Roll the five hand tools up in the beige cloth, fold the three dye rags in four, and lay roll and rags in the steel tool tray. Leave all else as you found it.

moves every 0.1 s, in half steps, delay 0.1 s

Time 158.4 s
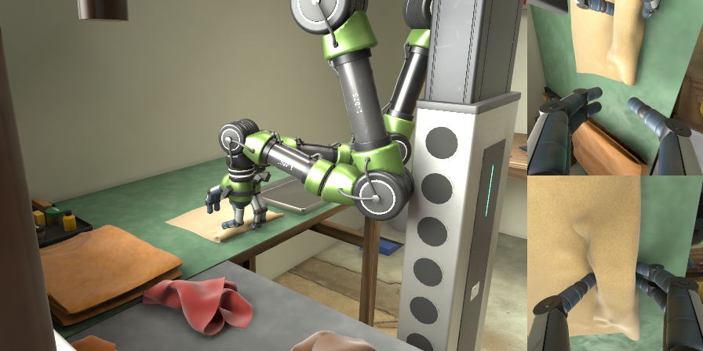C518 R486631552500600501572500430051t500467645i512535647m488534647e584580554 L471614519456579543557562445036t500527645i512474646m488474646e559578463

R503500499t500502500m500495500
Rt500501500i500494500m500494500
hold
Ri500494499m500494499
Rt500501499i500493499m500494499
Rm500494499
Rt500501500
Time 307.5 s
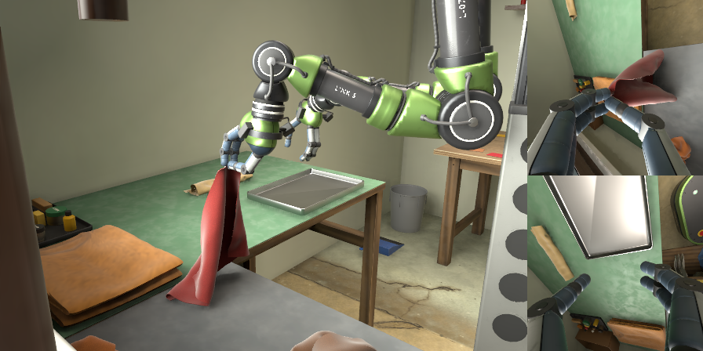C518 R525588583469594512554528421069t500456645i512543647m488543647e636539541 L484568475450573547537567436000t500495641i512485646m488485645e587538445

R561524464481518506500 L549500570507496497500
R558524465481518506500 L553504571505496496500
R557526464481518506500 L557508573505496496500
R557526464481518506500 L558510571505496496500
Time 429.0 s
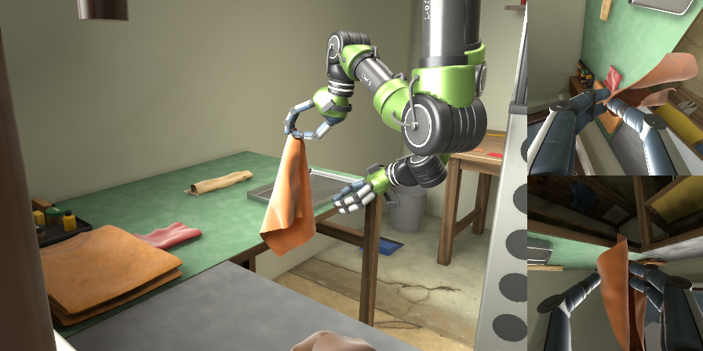C518 R548610530413550499501500400039t500471645i512528647m488528647e638535571 L518563522431567528562575475000t500497642i512486645m488483646e572539433

L499500497
hold
hold
hold
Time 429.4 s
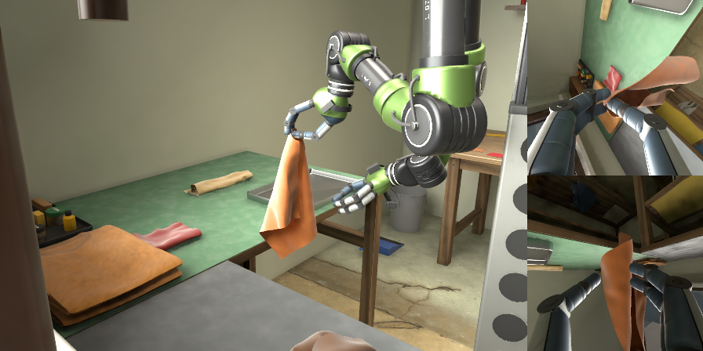C518 R548610530413550499501500400039t500471645i512528647m488528647e638535571 L518563521431567528562574475000t500497642i512486645m488483646e572539433

hold
hold
hold
hold
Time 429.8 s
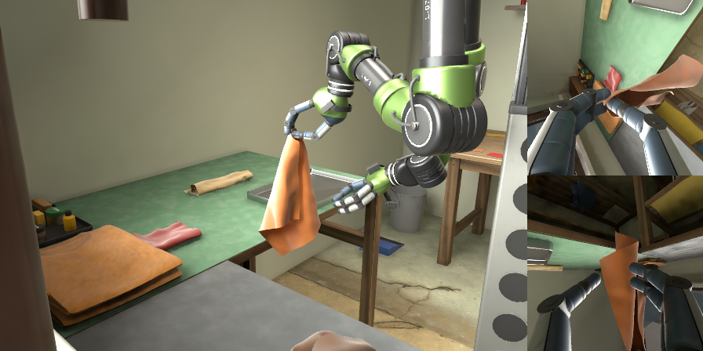C518 R548610530413550499501500400039t500471645i512528647m488528647e638535571 L518563521431567528562574475000t500497642i512486645m488483646e572539433

hold
hold
hold
hold
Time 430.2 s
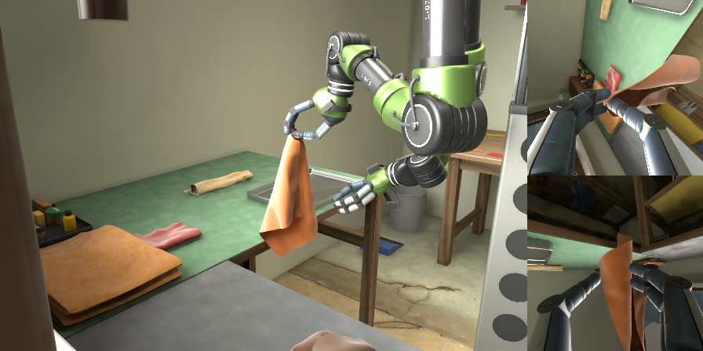C518 R548610530413550499501500400039t500471645i512528647m488528647e638535571 L518563521431567528562574475000t500497642i512486645m488483646e572539433

hold
hold
hold
hold
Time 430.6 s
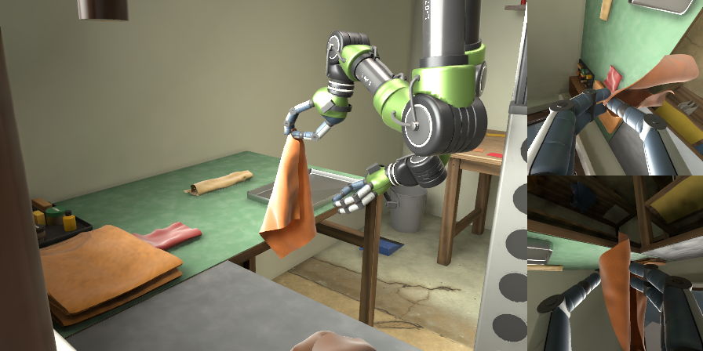C518 R548610530413550499501500400039t500471645i512528647m488528647e638535571 L518563521431567528562574475000t500497642i512486645m488483646e572539433

hold
hold
hold
hold
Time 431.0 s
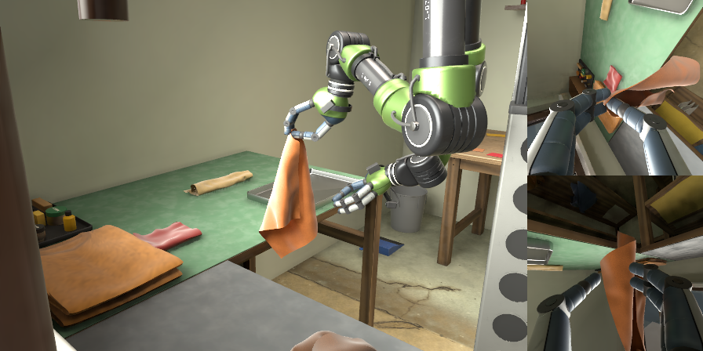C518 R548610530413550499501500400039t500471645i512528647m488528647e638535571 L518563521431567528562574475000t500497642i512486645m488483646e572539433

hold
hold
hold
hold
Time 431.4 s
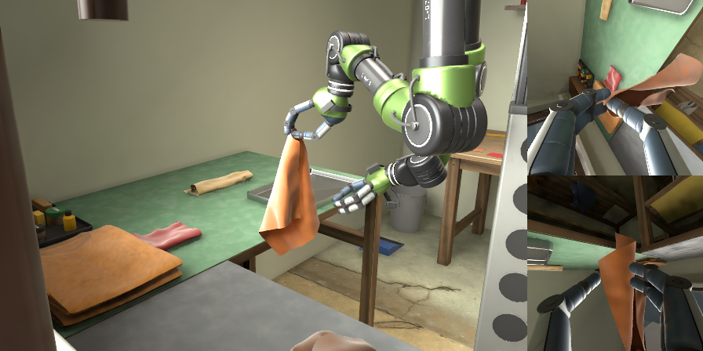C518 R548610530413550499501500400039t500471645i512528647m488528647e638535571 L518563521431567528562575475000t500497642i512486645m488483646e572539433

hold
hold
hold
hold
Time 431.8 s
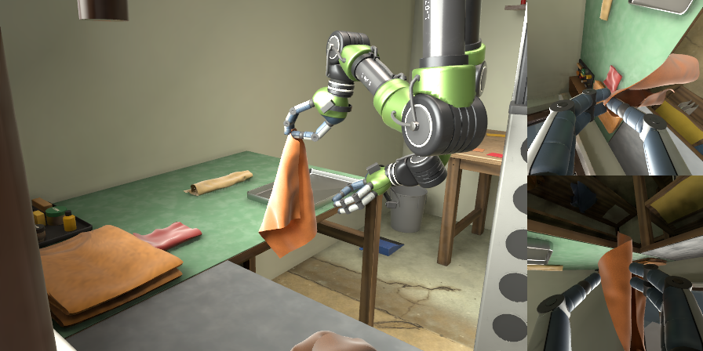C518 R548610530413550499501500400039t500471645i512528647m488528647e638535571 L518563521431567528562574475000t500497642i512486645m488483646e572539433

hold
hold
hold
hold
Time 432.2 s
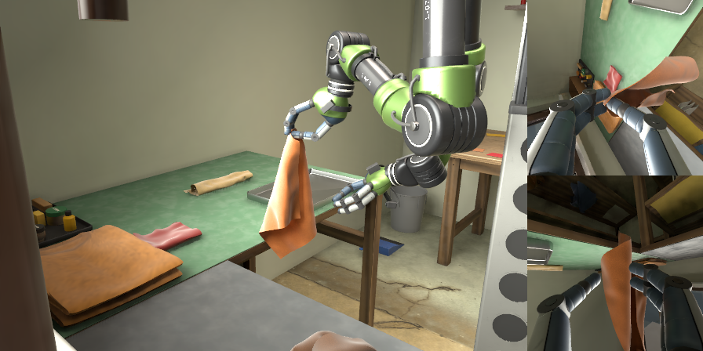C518 R548610530413550499501500400039t500471645i512528647m488528647e638535571 L518563521431567528562575475000t500497642i512486645m488483646e572539433

hold
hold
hold
hold
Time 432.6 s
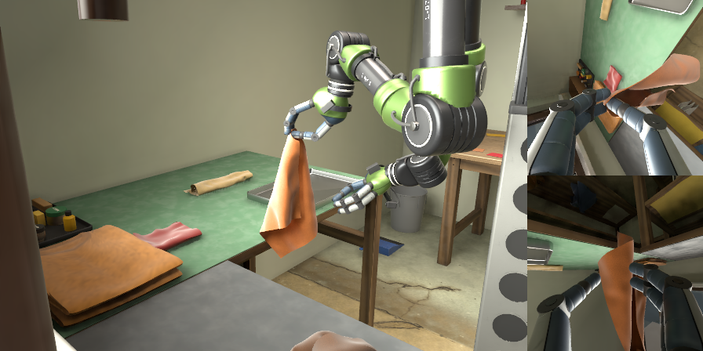C518 R548610530413550499501500400039t500471645i512528647m488528647e638535571 L518563521431567528562575475000t500497642i512486645m488483646e572539433

hold
hold
hold
hold
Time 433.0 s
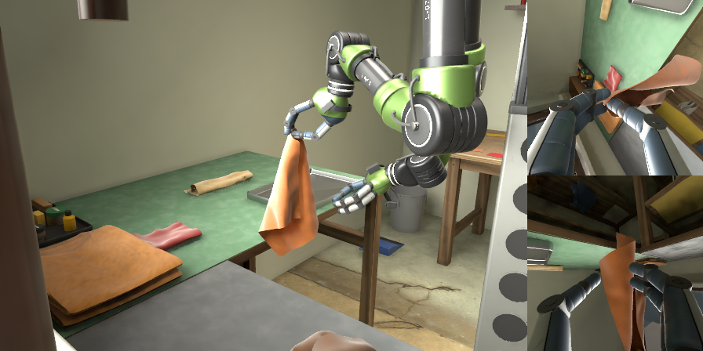C518 R548610530413550499501500400039t500471645i512528647m488528647e638535571 L518563521431567528562575475000t500497642i512486645m488483646e572539433

hold
L501500498500504500500
R503500499500498500500 L501500498500506500500
R503500499500496500500 L498498499500512500500
R503500499500494500500 L498498499500516500500
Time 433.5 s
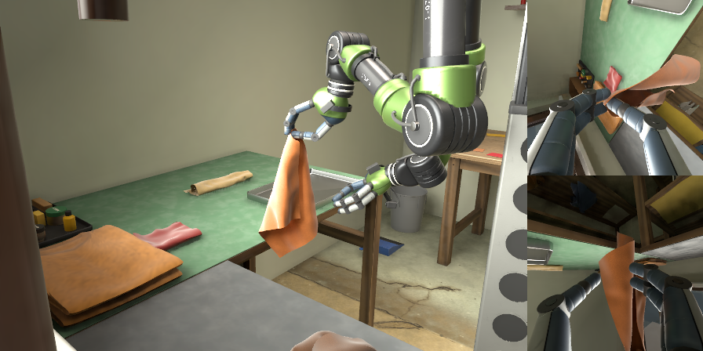C518 R548610530413550499501500400039t500471645i512528647m488528647e638535571 L518563521431567529561574474000t500497642i512486645m488483646e572539432

R502500501499492502500 L498498499502520501500
R502502501499490502500 L498500499502522501500
R501502503500490500500 L497498501502524501500
R502502501500490500500 L497498501500524500500
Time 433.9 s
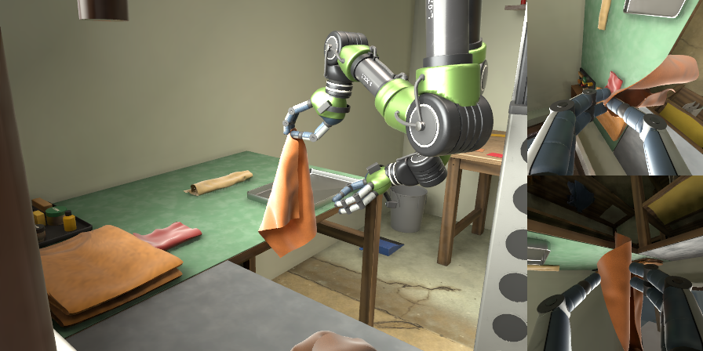C518 R548610530413550495505500400039t500471645i512528647m488528647e640534573 L518563522435567536558575468000t500497642i512486645m488483646e574539430

R503500502500490500500 L497498501500524500500
R503500502500490500500 L497500501500524500500
R501500503500490500500 L497500501499524502500
R502502501500492500500 L497500501499524502500
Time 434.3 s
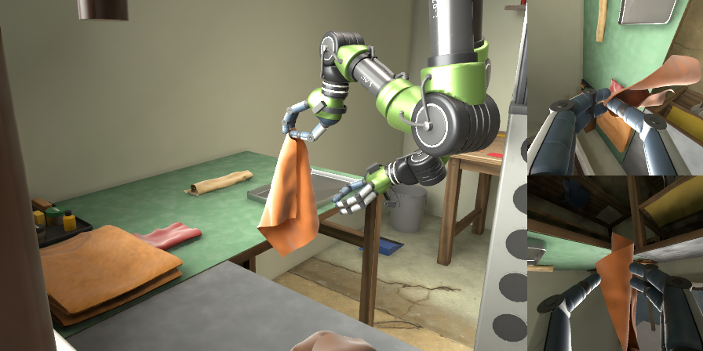C518 R549610530414550490511500401039t500471645i512528647m488528647e642533574 L517563522440567545553575460000t500497642i512486645m488483646e576538429

R502502501500492500500 L497498501500524500500
R502502501500490500500 L497498501500524500500
R502502504500490500500 L497500501500524500500
R502500504500490500500 L496500499500524500500
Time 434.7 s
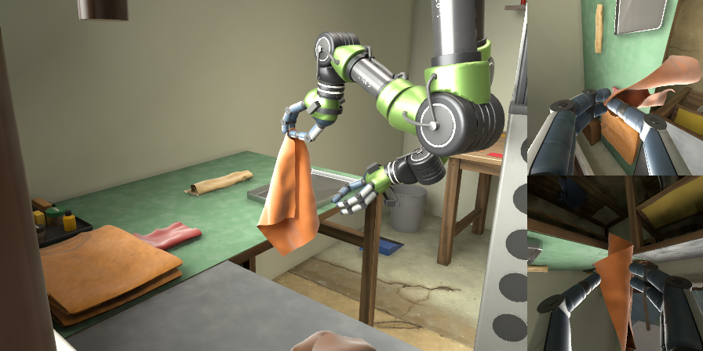C518 R549611530415550486516500401039t500471645i512528647m488528647e644533574 L517563523447567553547575453000t500497642i512486645m488483646e577538429

R502500501500490500500 L497500501500524500500
R502500501500490500500 L496498499500524500500
R502502501500492500500 L497498501500524500500
R502502501500492500500 L496498499500524500500
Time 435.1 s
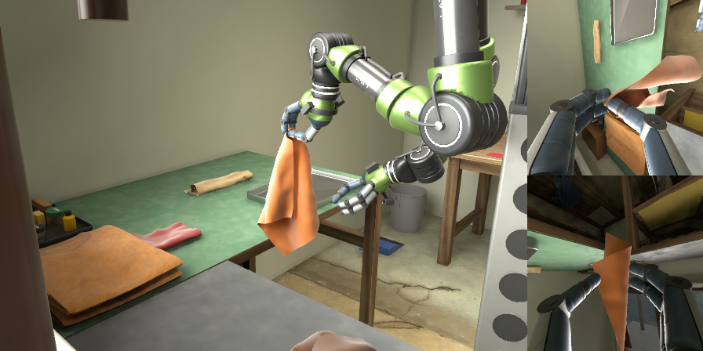C518 R549611531416550481522500402039t500471645i512528647m488528647e647532574 L516563523455567559540575447000t500497642i512486645m488483646e579538430

R502502501500490500500 L497500501500524500500
R502502501500490500500 L497500501500524500500
R501500503500490500500 L497500501500524500500
R501500503500490500500 L496498499500524500500
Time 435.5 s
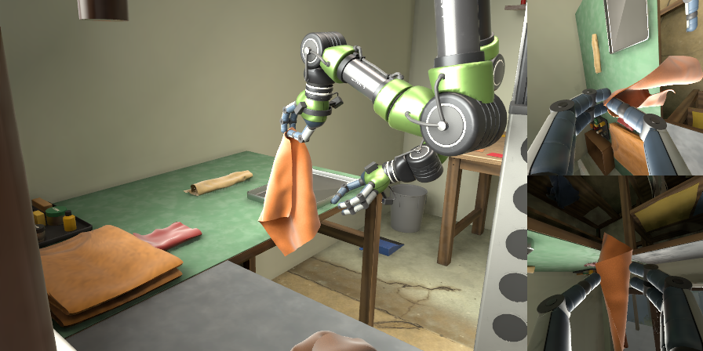C518 R549611531417550477527500404039t500471645i512528647m488528647e650531574 L516563523464567565532574442000t500497642i512486645m488483646e580538431

R502500504500490500500 L494498501500524500500
R503502502500490500500 L494498501500524500500
R502502501499492502500 L496500502500524500500
R502502501499492502500 L497500501500524500500
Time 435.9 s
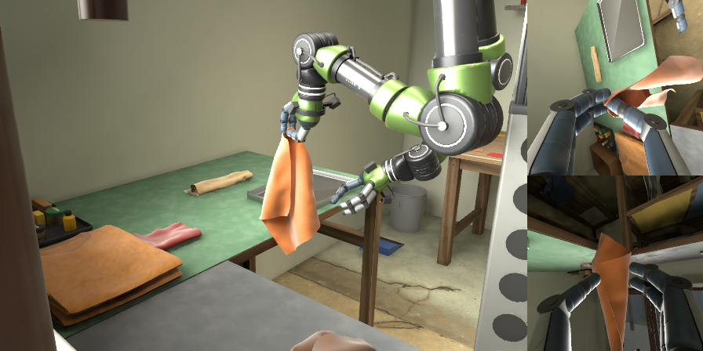C518 R549612531418550472532500405039t500471645i512528647m488528647e654530572 L515562524473567569524574438000t500497642i512486645m488483646e579539434

R502500501500490500500 L497500501502524501500
R502500501500490500500 L496498499502524501500
R501500503500490500500 L496500499500524500500
R502502501500490500500 L494500501499524502500
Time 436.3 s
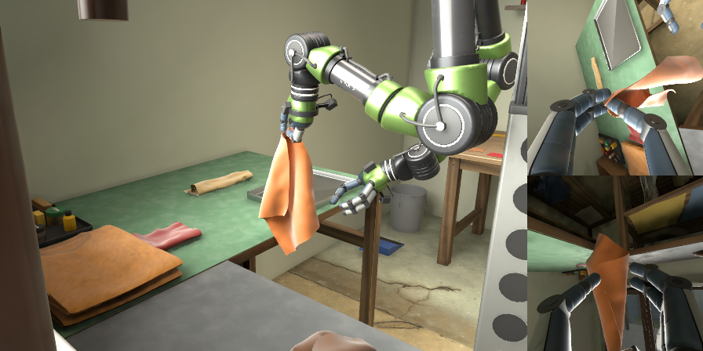C518 R549612532420550468537500407039t500471645i512528647m488528647e657530569 L515563524483566573515575435000t500497642i512486645m488483646e579539436

R502502501500490500500 L496500502499524502500
R502502501500492500500 L496498502500524500500
R501502503500492500500 L496498502500524500500
R502502501500492500500 L497500501500522500500
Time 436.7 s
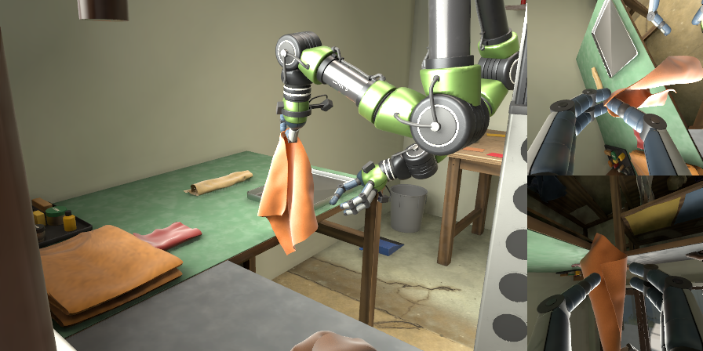C518 R549612532422550463542500409039t500471645i512528647m488528647e661529564 L514563525493567574505575434000t500497642i512486645m488483646e577540439

R502500501500492500500 L497500501500518500500
R503500499 L497498501500512500500
L500498500500508500500
hold
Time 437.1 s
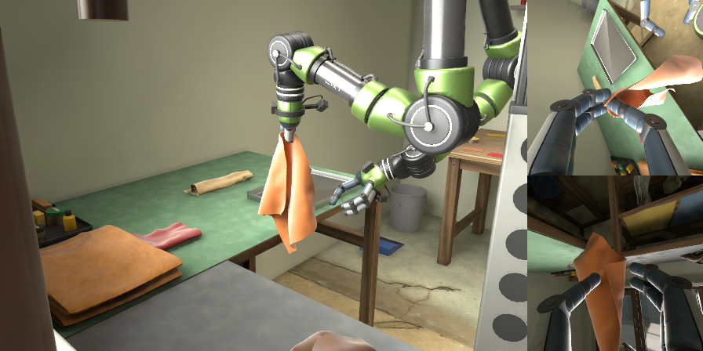C518 R549612532423550460546499411039t500471645i512528647m488528647e663529560 L514563525502567574498575433000t500497642i512486645m488483646e575540442

hold
hold
hold
hold
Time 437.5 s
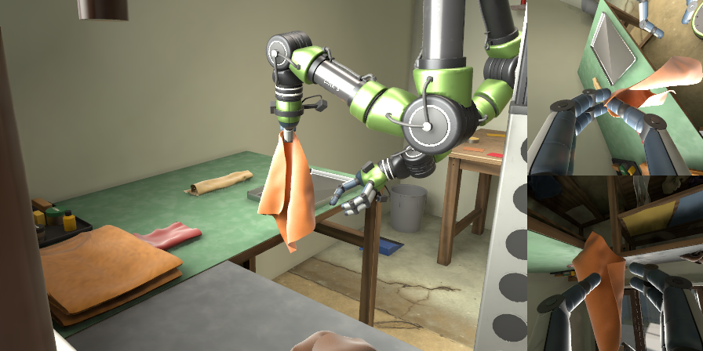C518 R550612532423550460546499411039t500471645i512528647m488528647e663529560 L514563525503567574497574433000t500497642i512486645m488483646e574540442

hold
hold
hold
hold
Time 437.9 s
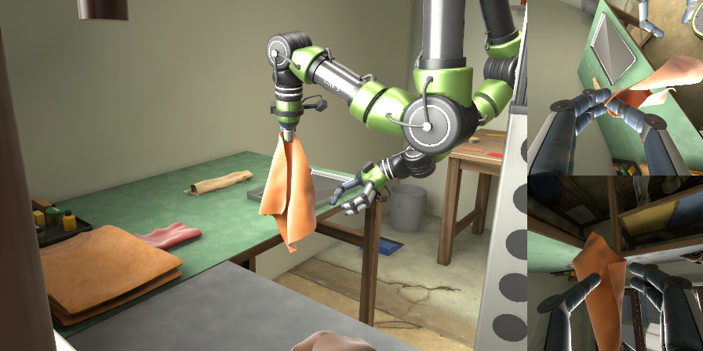C518 R550612532423550460546499411039t500471645i512528647m488528647e663529560 L514563525503567574497574433000t500497642i512486645m488483646e574540442

hold
hold
hold
hold
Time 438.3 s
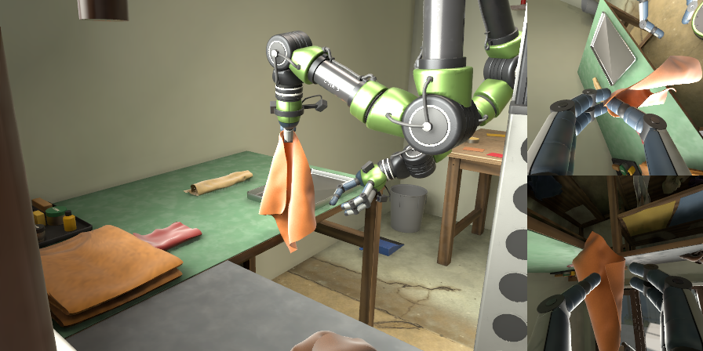C518 R550612532423550460546499411039t500471645i512528647m488528647e663529560 L514563525503567574497574433000t500497642i512486645m488483646e574540442

hold
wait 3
R498500499 L500500500500502500500
L498500499500504500500
R494500498499498502500 L497500501500508500500
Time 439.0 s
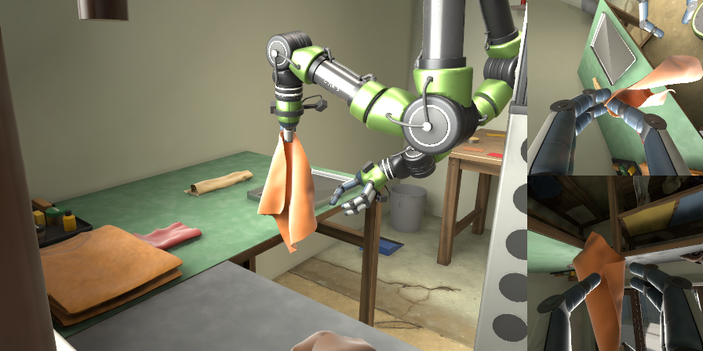C518 R549612532423550460546499411039t500471645i512528647m488528647e663529560 L514563525503567574497574433000t500497642i512486645m488483646e574540442

R489500498 L497498501500512500500
R487502498498498503500 L496498502500516500500
R486502495 L494498501500518500500
R486502495499498504500 L494500501500518500500
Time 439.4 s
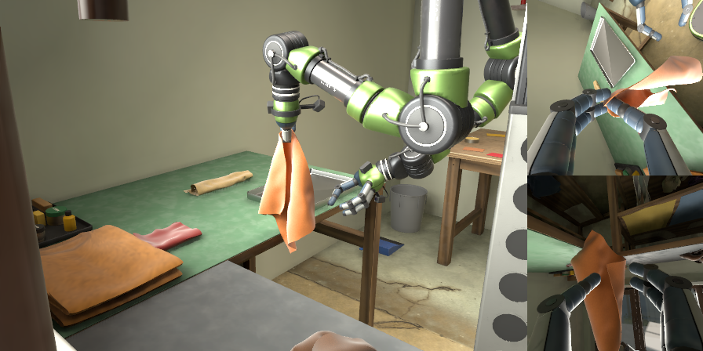C518 R548613532423549459547499412039t500471645i512528647m488528647e663530558 L513563525507567574493574434000t500497642i512486645m488483646e573540443

R486502495 L496500502500518500500
R485502497499496504500 L496500502500518500500
R485502497 L496498502500520500500
R486502495498496503500 L496498502500520500500
